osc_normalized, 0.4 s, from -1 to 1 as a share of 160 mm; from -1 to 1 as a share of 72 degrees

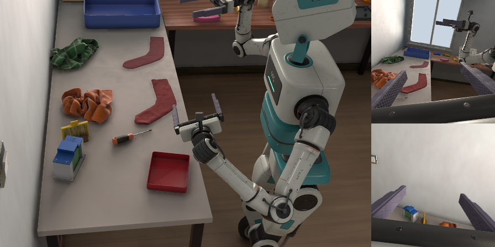R 433 -331 546, 95 30 -7, 30 -95 -3, 128. L 437 100 399, 3 -100 -7, -94 -5 32, 128. Base. Camera 641 1401 1403, -11 -76 -64, -99 8 7

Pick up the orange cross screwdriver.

[0.000, 0.000, 0.000, 0.000, 0.000, 0.000, -1.00, -0.001, -0.005, 0.004, 0.000, 0.000, 0.000, -1.00, 0.380, -0.038, -0.172]
